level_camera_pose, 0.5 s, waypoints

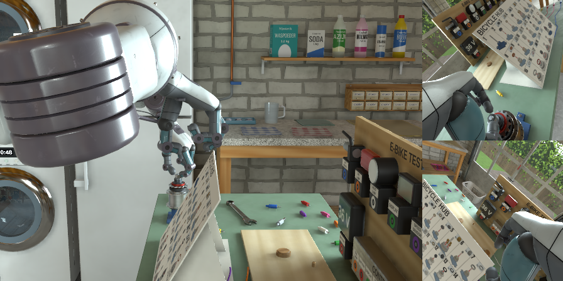R -34 233 962, 0 100 0, 93 0 38, 25, tips 24 26 133, 25 90 135, 9 54 93. L -99 441 1527, -1 100 0, -77 -1 64, 10, tips 25 -36 134, 26 -77 136, 9 -55 79. Base. Camera 584, 0 21 98, 100 -1 0
R492558491500600500593500538025t500500500i500500500m500500500 L475610632499600500423499564010t500500500i500500500m500500500 B500500500

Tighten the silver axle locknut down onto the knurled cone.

R492558491500600499593500538025 L475611632499600500400499509007t500498499i500499499m500501513
